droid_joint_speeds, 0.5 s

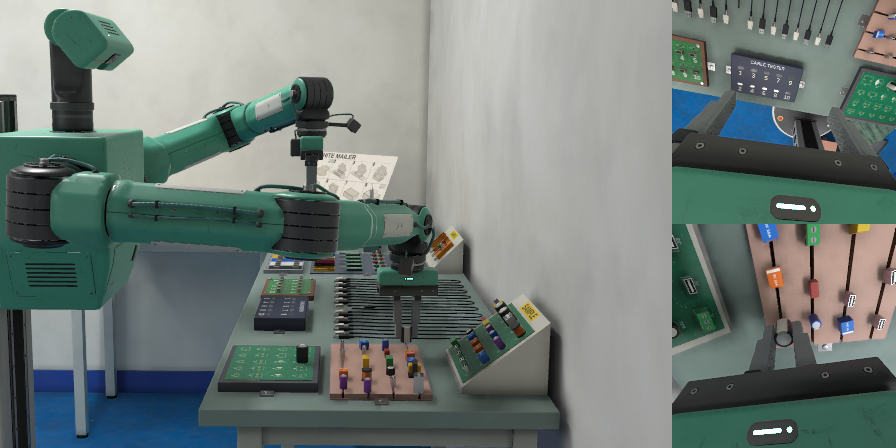R joints 87 6 -95 68 89 -84 150, 665 41 53, 0 -1 -100, -100 -4 0, 20. L joints 112 59 -89 116 -71 103 -120, 482 282 291, 0 0 -100, 0 -100 0, 110. Torso joints 570. Camera 487 -1586 503, 3 99 -15, 100 -2 1

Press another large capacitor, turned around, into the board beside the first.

[0.10, 0.19, 0.02, 0.49, 0.05, -0.07, -1.34, 1.00, 0.04, 0.00, -0.04, -0.01, 0.02, -0.01, -0.01, 0.00, -0.006]
